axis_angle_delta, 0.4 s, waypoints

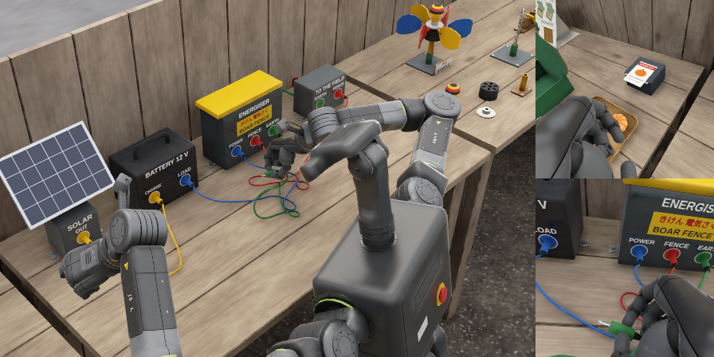R 462 -292 80, 16 41 -90, 82 -56 -11, 2, tips 19 34 106, 18 57 108, 6 45 62, -10 43 56, -22 42 51. L 468 337 287, 21 -37 -90, -76 -64 9, 12, tips 17 -28 106, 17 -66 108, 7 -43 74, -10 -40 66, -21 -40 60. Base. Camera -244 975 1236, 38 -68 -63, -87 -49 0

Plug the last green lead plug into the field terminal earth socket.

right position: -1.2 -9.7 -0.3; rotation: 0.13 0.14 -0.98 23.6; gripper: 0.1; thumb: 0.1 0.9 -0.5; index: 0.2 -0.9 -0.5; middle: 0.0 0.0 0.0; ring: 0.0 0.0 0.0; little: 0.0 0.0 0.0
left position: 0.0 0.0 0.0; gripper: 1.3; thumb: 0.0 0.0 0.0; index: 0.0 -0.1 -0.1; middle: 0.0 0.0 0.0; ring: 0.0 0.0 0.0; little: 0.0 0.0 0.0
base: 0.0 0.0 0.0
